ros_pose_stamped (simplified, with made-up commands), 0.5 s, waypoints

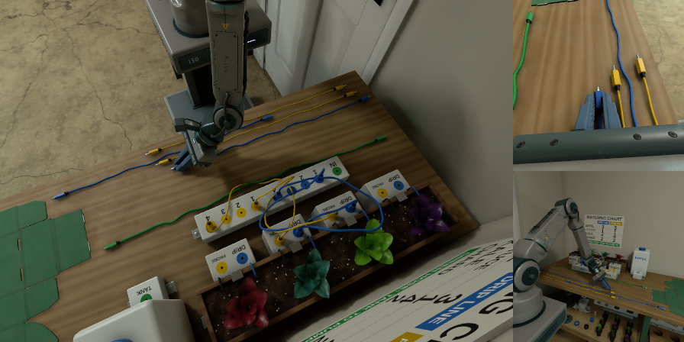R 494 -229 16, -4 -71 -70, -100 6 0, 11. Camera 891 -186 714, -37 18 -91, 43 90 0
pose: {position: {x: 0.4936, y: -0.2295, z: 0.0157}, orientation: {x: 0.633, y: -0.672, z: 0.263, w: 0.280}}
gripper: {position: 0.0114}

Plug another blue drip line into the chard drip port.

pose: {position: {x: 0.5305, y: -0.2252, z: 0.1500}, orientation: {x: 0.487, y: -0.841, z: 0.216, w: 0.097}}
gripper: {position: 0.0000}
